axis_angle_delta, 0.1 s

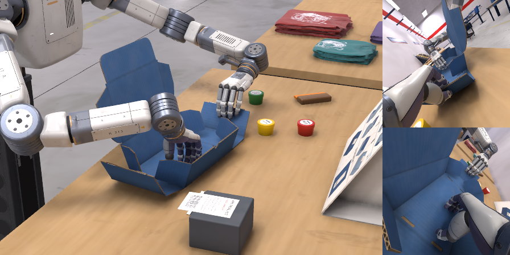R 534 -127 817, 1 1 -100, -4 100 1, 58, tips 16 9 124, 21 82 125, 4 83 125, -13 84 122, -28 85 109. L 548 166 852, -7 -45 -89, 13 88 -46, 0, tips 15 -38 124, 21 -51 125, 4 -51 125, -13 -50 122, -28 -50 109. Base. Camera 1137 -1439 1571, -36 84 -41, 92 39 0

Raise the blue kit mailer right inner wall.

right position: -0.1 -0.4 -2.3; rotation: 0.59 0.80 0.07 1.0; gripper: 5.5; thumb: -0.1 0.2 0.0; index: 0.0 -0.1 0.0; middle: 0.0 -0.1 0.1; ring: 0.0 0.0 0.0; little: 0.0 0.0 0.0
left position: 0.1 -1.8 2.4; rotation: 0.99 -0.14 0.04 11.4; thumb: 0.3 -2.7 -1.2; index: -0.1 1.2 -0.6; middle: 0.0 0.6 -0.3; ring: 0.1 0.6 -0.3; little: 0.1 0.2 -0.1
base: 0.0 0.0 0.0
